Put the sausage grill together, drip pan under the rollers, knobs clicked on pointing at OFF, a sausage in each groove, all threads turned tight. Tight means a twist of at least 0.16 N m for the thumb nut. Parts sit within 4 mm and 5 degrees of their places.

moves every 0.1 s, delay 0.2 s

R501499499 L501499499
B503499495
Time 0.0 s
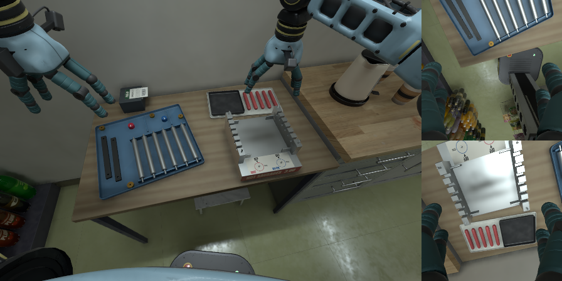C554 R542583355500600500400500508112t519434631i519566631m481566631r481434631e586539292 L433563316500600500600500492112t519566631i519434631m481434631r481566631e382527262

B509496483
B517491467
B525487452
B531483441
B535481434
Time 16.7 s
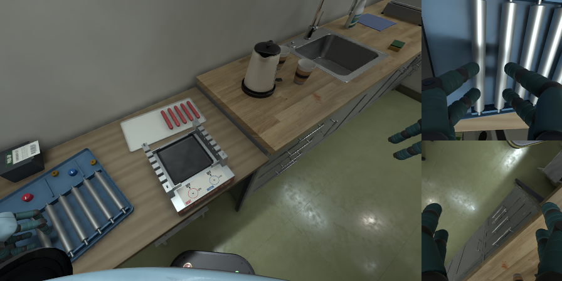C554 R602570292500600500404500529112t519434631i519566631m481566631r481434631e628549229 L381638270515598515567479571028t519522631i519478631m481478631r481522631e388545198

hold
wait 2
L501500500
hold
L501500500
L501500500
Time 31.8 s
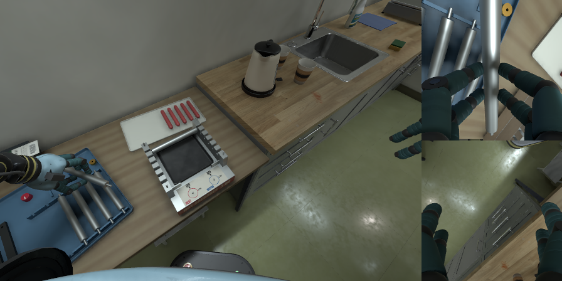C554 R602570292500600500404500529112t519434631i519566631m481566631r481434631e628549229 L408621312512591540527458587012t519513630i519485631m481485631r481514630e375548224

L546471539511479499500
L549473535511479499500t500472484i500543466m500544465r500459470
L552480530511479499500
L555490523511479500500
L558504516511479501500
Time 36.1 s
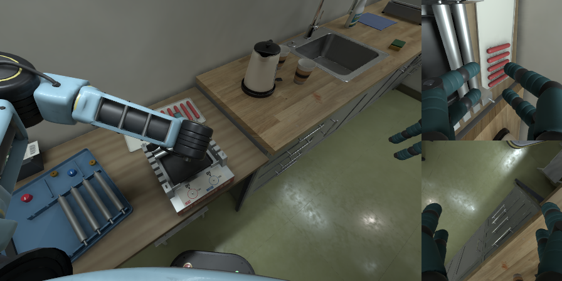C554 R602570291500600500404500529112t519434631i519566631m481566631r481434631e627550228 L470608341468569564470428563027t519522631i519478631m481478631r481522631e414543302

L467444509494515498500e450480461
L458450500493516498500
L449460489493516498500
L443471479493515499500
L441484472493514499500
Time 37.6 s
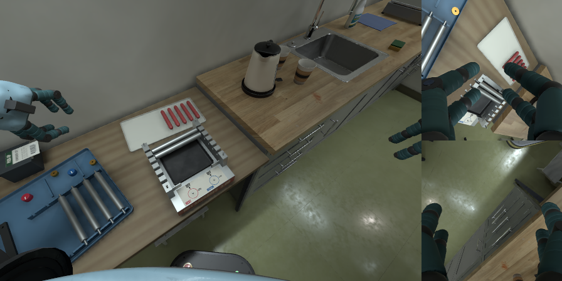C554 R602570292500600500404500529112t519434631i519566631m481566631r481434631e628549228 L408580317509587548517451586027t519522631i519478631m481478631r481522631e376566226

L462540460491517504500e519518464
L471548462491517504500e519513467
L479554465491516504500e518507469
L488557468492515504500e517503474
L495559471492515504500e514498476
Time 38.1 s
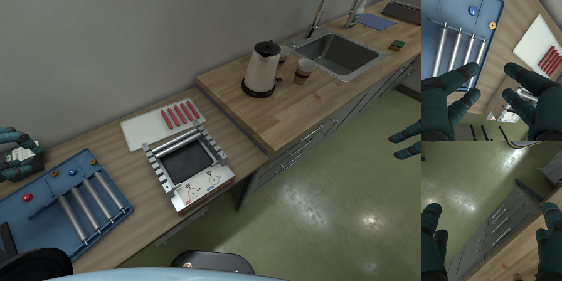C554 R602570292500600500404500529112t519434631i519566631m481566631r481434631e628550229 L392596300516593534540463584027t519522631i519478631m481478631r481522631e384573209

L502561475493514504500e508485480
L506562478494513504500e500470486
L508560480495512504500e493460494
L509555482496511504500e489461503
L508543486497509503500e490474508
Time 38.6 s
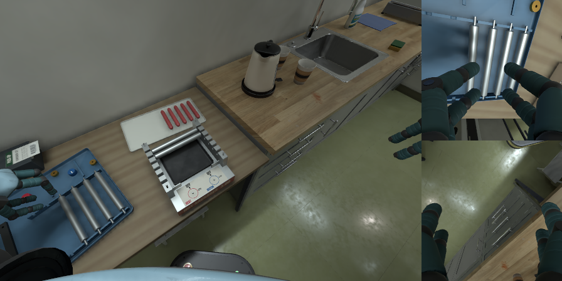C554 R602570292500600500404500529112t519434631i519566631m481566631r481434631e628550229 L391623289516597520560474576027t519522631i519478631m481478631r481522631e387566201

L506531489498506502500
L503517494
hold
hold
hold
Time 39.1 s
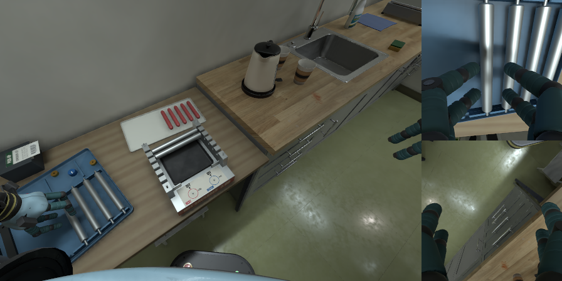C554 R602571292500600500404500529112t519434631i519566631m481566631r481434631e628550228 L394639284515598515568479570027t519522631i519478631m481478631r481522631e384559203

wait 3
L501499500
hold
hold
L500500500
hold
hold
L500506499t500499500i500501500m500501500r500499500
L500512499500500501500
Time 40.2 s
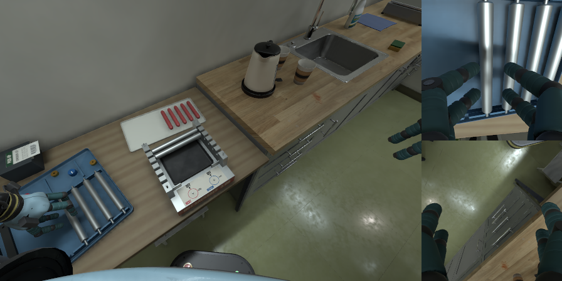C554 R602571292500600500404500529112t519434631i519566631m481566631r481434631e628550228 L394639284515598515568479570027t519522631i519478631m481478631r481522631e384559204

L500517499
L499518500
L500517500
L500515499e498505505
L500509499
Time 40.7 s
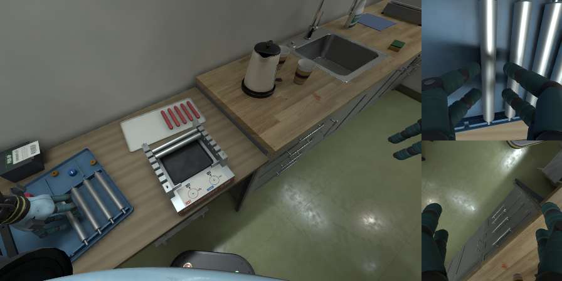C554 R602570292500600500404500529112t519434631i519566631m481566631r481434631e628550228 L394645284514598515568480570026t519521631i519479631m481479631r481521631e382559206

hold
hold
Lt500495500i500505500m500504500r500495500
hold
L500501500t500495500i500505500m500504500r500495500
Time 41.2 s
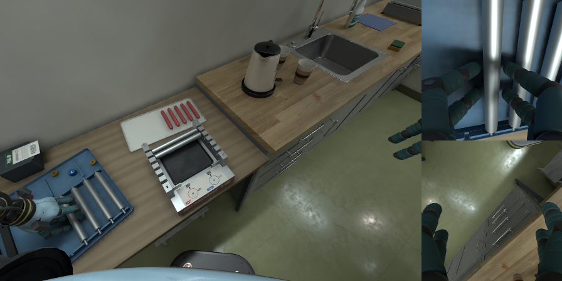C554 R602570292500600500404500529112t519434631i519566631m481566631r481434631e628550228 L394648284514598515568480570024t519520631i519480631m481480631r481520631e382560207

Lt500495500i500505500m500504500r500495500
Lt500501500i500501500m500504500r500499500
L500500499t500493497i500511496m500510497r500490496
Lt500481491i500529485m500527486r500472485
Lt500471483i500541471m500540472r500459471
Lt500470481i500543467m500542468r500457467
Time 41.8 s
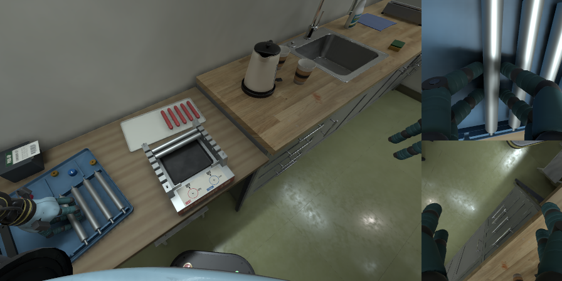C554 R602570292500600500404500529112t519434631i519566631m481566631r481434631e628550228 L394648284514598515568480570015t519515631i519484631m481484631r481516631e382560207

Lr500458468
Lt500471483i500543467
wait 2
L500492499
L501483501
L505476507501497499500
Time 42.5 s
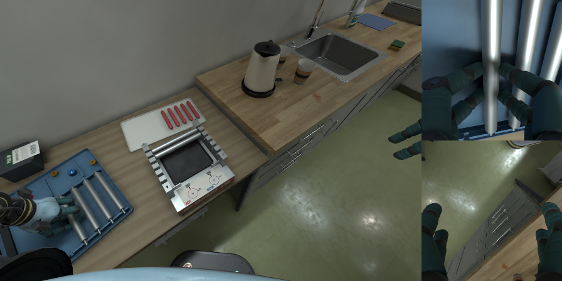C554 R602570292500600500404500529112t519434631i519566631m481566631r481434631e628549228 L394648284514598515568480570012t519514630i519485631m481485630r481514630e382560207

L511473516503493497500
L518472528505487496500e497506508
L525472538506483495500e494512513
L529473544508481494500
L531473546509480494500
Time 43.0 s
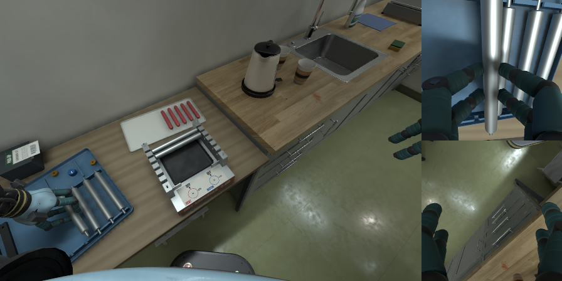C554 R602570292500600500404500529112t519434631i519566631m481566631r481434631e628549229 L398637290515597520560475576012t519513630i519485631m481485630r481514630e381561208

L531473547509480495500
L532473546510479495500e488504537
L533472545510479496500
L534472544511479497500
L537471541511479497500
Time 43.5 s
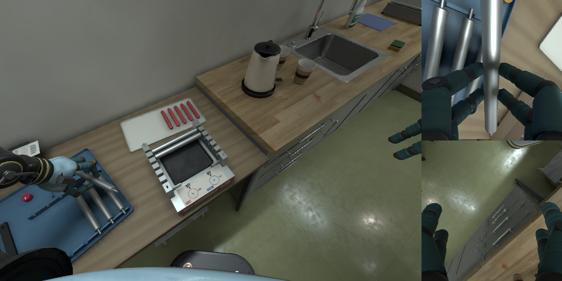C554 R602570292500600500404500529112t519434631i519566631m481566631r481434631e628550228 L412626311513592537533461586012t519513630i519485631m481485630r481514630e376563223

L540472537511479498500
L544473532511479498500
L548475528511479499500
L551481522511479499500e517470584
L553490516511479500500e529475587
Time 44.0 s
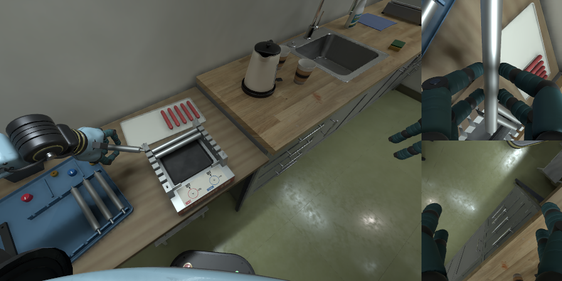C554 R602570292500600500404500529112t519434631i519566631m481566631r481434631e628549228 L429614329501585553504447585012t519513630i519485631m481485630r481514630e374554251

L555502509511480501500
L557512503511480501500
L558520498511480501500t500472484i500543466m500542467e577502584
L559525494510480502500e588511574
L557526493510481503500
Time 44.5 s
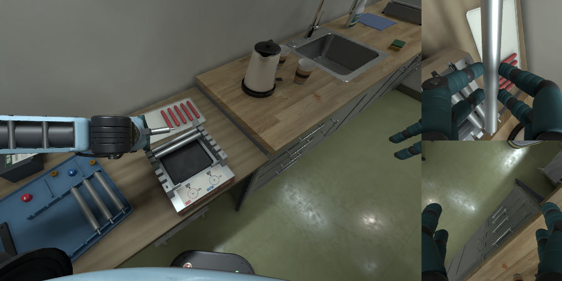C554 R602570291500600500404500529112t519434631i519566631m481566631r481434631e628549228 L451613335481575563480434572012t519513630i519485631m481485630r481514630e394548290

L553525492508482503500e588526540
L542520493507486502500e571518524
L530513495505491501500e550509513
L516507497503495501500
L505503498501498500500
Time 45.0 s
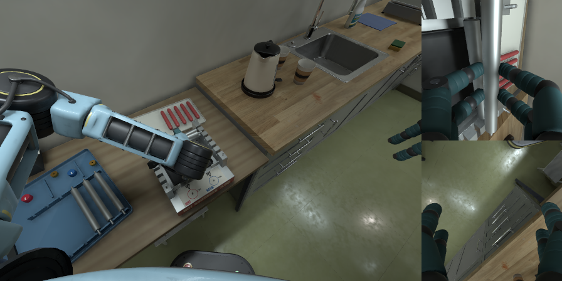C554 R602571291500600500404500529112t519434631i519566631m481566631r481434631e627550227 L473624333460565564466424556012t519513630i519485631m481485630r481514630e428556307

L500500499
hold
hold
hold
hold
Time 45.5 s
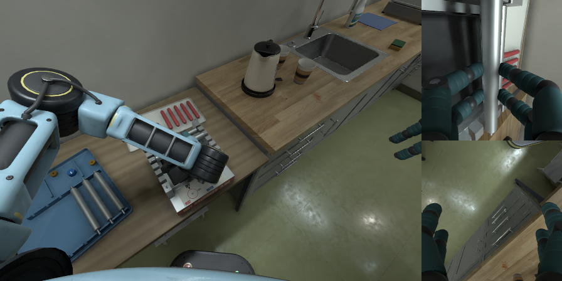C554 R602570291500600500404500529112t519434631i519566631m481566631r481434631e627549228 L476624332458564564464423553012t519513630i519485631m481485630r481514630e431556308

hold
L498499499
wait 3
L500504499500499501500
L500509499499499501500
L500512498
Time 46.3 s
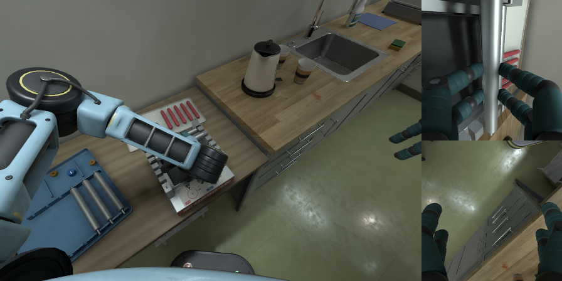C554 R602570291500600500404500529112t519434631i519566631m481566631r481434631e627549228 L476625332458564564465423553012t519513630i519485631m481485630r481514630e431556308

L500513499
L499512499
L499511499t500479490i500536477m500535477r500467479
L499508499t500492497i500514494m500513494r500487495
Lt500501500i500499500m500499500r500501500
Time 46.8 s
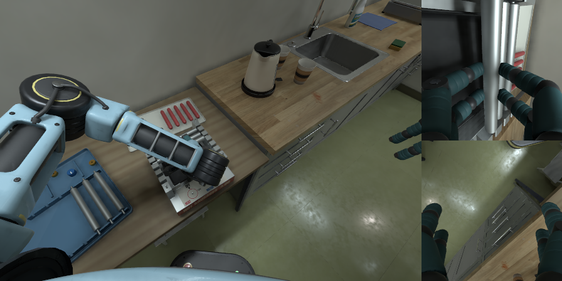C554 R602570291500600500404500529112t519434631i519566631m481566631r481434631e627549228 L476630332457564563465423554012t519514630i519485631m481485630r481514630e432559308

Lt500503500i500497500m500497500r500503500
hold
hold
hold
hold
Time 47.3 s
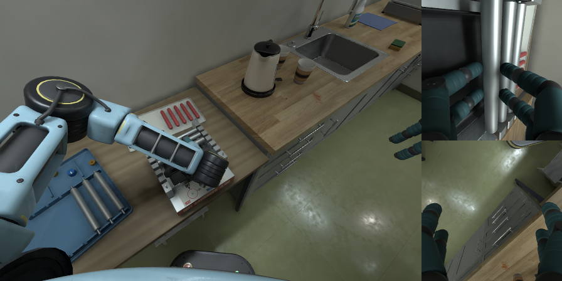C554 R602570291500600500404500529112t519434631i519566631m481566631r481434631e627549228 L476631332457564563465423554019t519517630i519482631m481482631r481517631e433560308

hold
L502493495
L504485491
L504475492500502500500i500499500r500501500
L501467498499504499500t500503500i500497500m500497500r500504500e491474501
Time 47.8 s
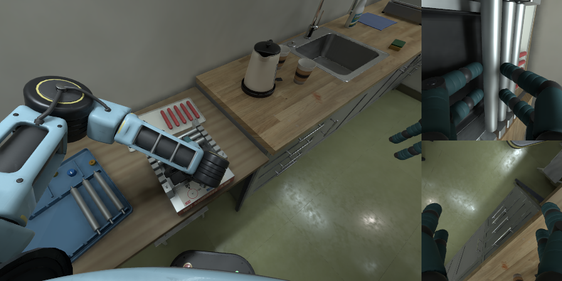C554 R602570291500600500404500529112t519434631i519566631m481566631r481434631e627549228 L476630332457564563465424554019t519517630i519482631m481482631r481517630e433560308

L495456508497507498500t500504501e479463497
Re500498500 L490447516495510498500i500497500e466457492
L487440521495512497500m500498500e457457486
L485437523495513497500t500501500i500499500
L480438521494514497500t500501500r500501500
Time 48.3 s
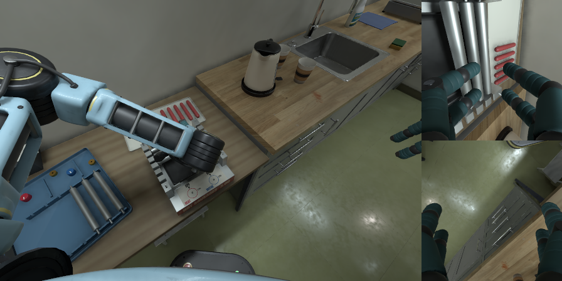C554 R602570291500600500404500529112t519434631i519566631m481566631r481434631e627549228 L475610335466569564469427562026t519521631i519478631m481479631r481521630e422545306

L475438518494515498500
L465443511493516498500
L455450502492517498500
L445463491492517498500
L439475482493516498500
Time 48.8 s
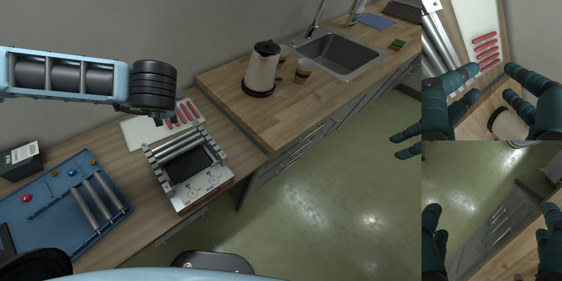C554 R602570291500600500404500529112t519434631i519566631m481566631r481434631e627549228 L463584342484577562483436575027t519522631i519478631m481478631r481522631e398534290

L437487476493515499500
L437494472493514500500
L437499470493513501500
L437501469493513501500
L437504467493513501500
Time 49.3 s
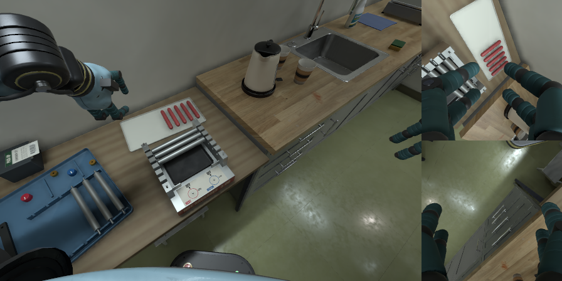C554 R602570291500600500404500529112t519434631i519566631m481566631r481434631e628549228 L437577332500583556500444583027t519522631i519478631m481478631r481522631e376546259

L438508466492514501500e498538434
L441514465492515502500e505537441
L445522465491516502500e510533448
L451531464491517503500e513526452
L457539464490518504500e514521456
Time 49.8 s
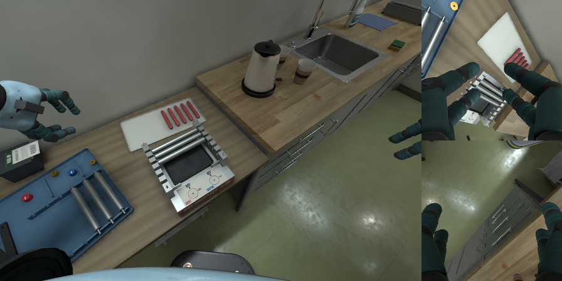C554 R602570292500600500404500529112t519434631i519566631m481566631r481434631e628549228 L411582318511588546520453586027t519522631i519478631m481478631r481522631e375563230

L466548464490518504500e515515462
L476554466491518504500e515509467
L486559469492517504500e514505471
L494562473493516504500e512502477
L501563475493515505500e509500483
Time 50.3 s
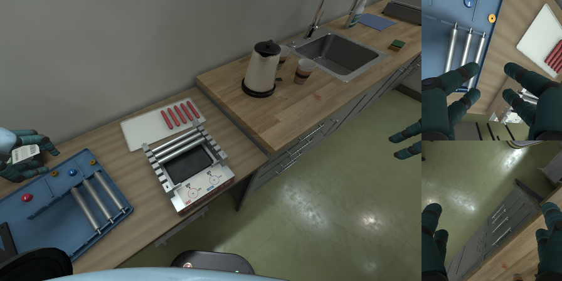C554 R602570292500600500404500529112t519434631i519566631m481566631r481434631e628549228 L398603303517594530545465582027t519522631i519478631m481478631r481522631e381570213

L505563477494514505500e506497488
L508561479494513504500
L509557481495511504500e496486500
L507545485496509503500e493484504
L505532489498507503500e495490505
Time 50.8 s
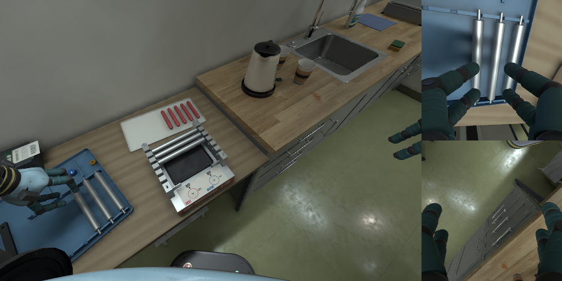C554 R602570292500600500404500529112t519434631i519566631m481566631r481434631e628549228 L399631293516597518563476574027t519522631i519478631m481478631r481522631e383568208

L502517494e497494503
Le500500501
L500501499500500500500
hold
hold
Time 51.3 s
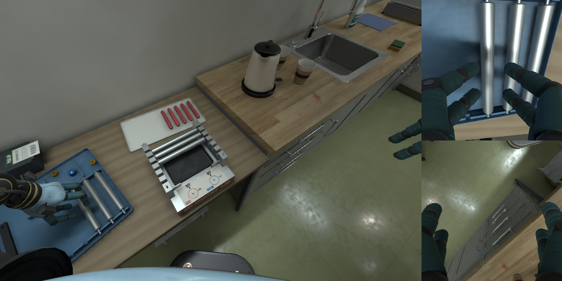C554 R602570292500600500404500529112t519434631i519566631m481566631r481434631e628549228 L401639290514598515568479570027t519522631i519478631m481478631r481522631e382566209

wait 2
L501499499
hold
L501500500
hold
L500500500
hold
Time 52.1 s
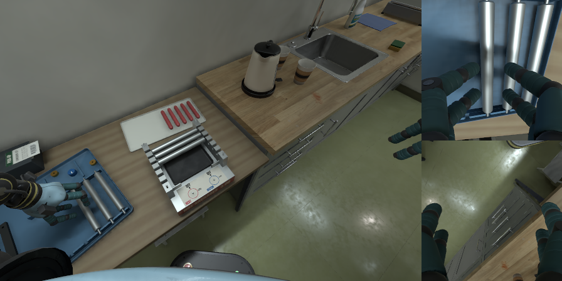C554 R602570292500600500404500529112t519434631i519566631m481566631r481434631e628549228 L401639291515598515568479570027t519522631i519478631m481478631r481522631e382566209

hold
L500506499
L500512499
L500516499e495494508
L500517500e493491511
L500517499e492488512
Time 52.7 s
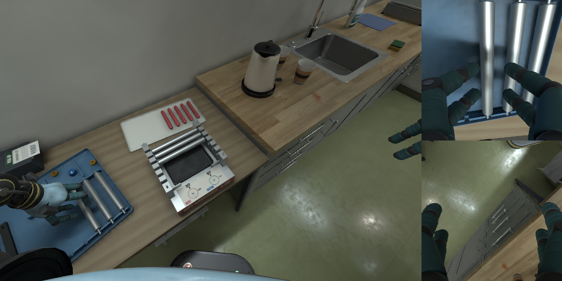C554 R602570292500600500404500529112t519434631i519566631m481566631r481434631e628549228 L401642291515598515568479570027t519522631i519478631m481478631r481522631e381565211

L500515499e494492511
Le496494508
L500504499
L500501499
Lt500496500i500505500m500504500r500496500
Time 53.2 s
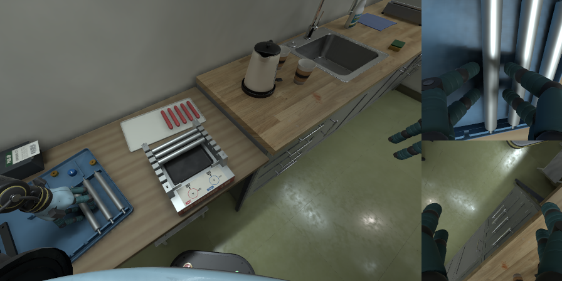C554 R602570292500600500404500529112t519434631i519566631m481566631r481434631e628549228 L401648290515598515568479570027t519522631i519478631m481478631r481522631e378561214

hold
L500500500t500496500i500505500m500504500e498495503
Lt500496500i500505500m500504500r500496500
Lt500496500i500505500m500504500
Lt500501500i500501500m500504500r500496500
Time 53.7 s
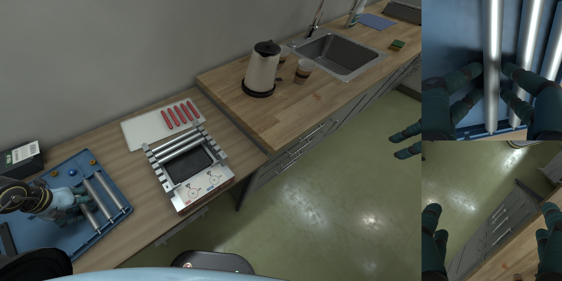C554 R602570292500600500404500529112t519434631i519566631m481566631r481434631e628549228 L401648291515598515568479570019t519517631i519483631m481482631r481518630e378560215

Lt500495498i500509497m500507498r500493498
Lt500482492i500527486m500525488r500475488
Lt500471484i500540472m500539474r500461474
Lt500469481i500543466m500542468r500458468
Lt500471482r500459469
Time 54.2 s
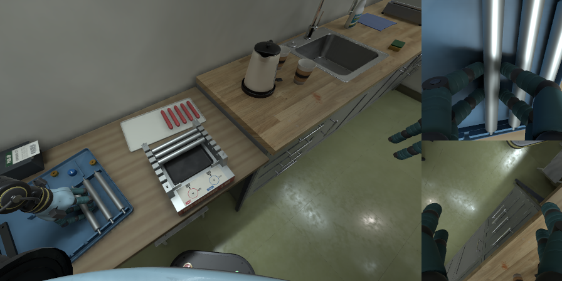C554 R602570292500600500404500529112t519434631i519566631m481566631r481434631e628549228 L401648291515598515568479570013t519515630i519485631m481485631r481515630e378560215

Lr500460470
Lt500472483
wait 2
L500492499
L501483500500501501500
L508474503498506503500
